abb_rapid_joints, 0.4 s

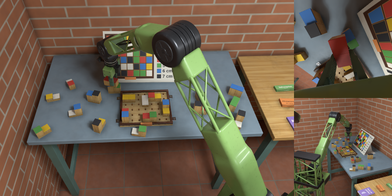R joints 7 39 87 0 54 -28, 922 -110 108, 1 0 -100, 36 -93 1, 34. Torso joints 541. Base. Camera 173 525 1074, 42 -52 -75, -77 -63 1
MoveAbsJ [7.2,38.7,87.1,-0.2,54.0,-28.5], vmax, fine, tool0;
g_MoveTo 34.0;
Set_torso [540.9];
Set_base [0.0,0.0,0.0];

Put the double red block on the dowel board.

MoveAbsJ [9.7,31.7,103.4,-0.1,45.2,-46.8], vmax, fine, tool0;
g_MoveTo 0.3;
